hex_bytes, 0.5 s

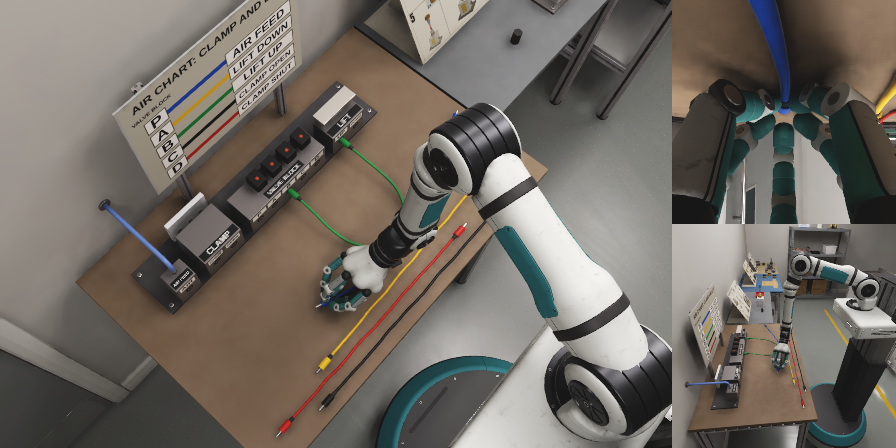R -4 1392 406, -63 70 -35, -21 -58 -79, 16, tips 0 -16 146, 16 -4 146, 9 13 146, -10 13 146, -15 -5 147. Base. Camera 2264, 0 93 38, 100 0 0

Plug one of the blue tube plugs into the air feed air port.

7788AF72C800800800FFF8008467E37A281D7D07CD7B97D48387B57D685E8207CF800800800
